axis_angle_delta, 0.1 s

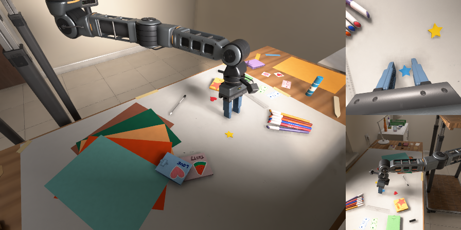R 661 -724 15, 0 -24 -97, -100 0 0, 39. Camera 216 -990 468, 38 60 -71, 83 -56 -2

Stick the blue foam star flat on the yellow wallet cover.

position: -0.3 0.0 -0.3; rotation: 0.08 1.00 -0.05 0.6; gripper: 2.8
